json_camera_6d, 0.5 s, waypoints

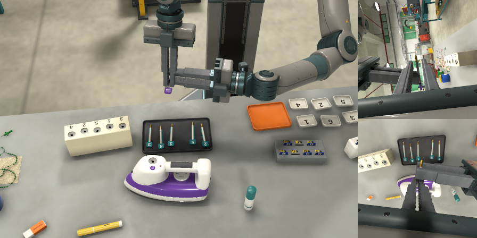R -26 -105 1139, -2 82 57, 98 12 -14, 7. L -16 -122 1170, -98 -12 14, 3 65 76, 22. Camera 1916, -2 -65 -76
{"right": {"position": [-0.026, -0.105, 1.139], "rotation": [0.183, -0.553, 0.813, 0.983, 0.120, -0.140], "gripper": 0.007}, "left": {"position": [-0.016, -0.122, 1.170], "rotation": [0.185, -0.747, 0.639, 0.032, 0.655, 0.755], "gripper": 0.022}}

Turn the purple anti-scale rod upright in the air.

{"right": {"position": [-0.026, -0.105, 1.140], "rotation": [0.182, -0.551, 0.815, 0.983, 0.124, -0.136], "gripper": 0.034}, "left": {"position": [-0.016, -0.122, 1.170], "rotation": [0.185, -0.747, 0.639, 0.032, 0.655, 0.755], "gripper": 0.000}}
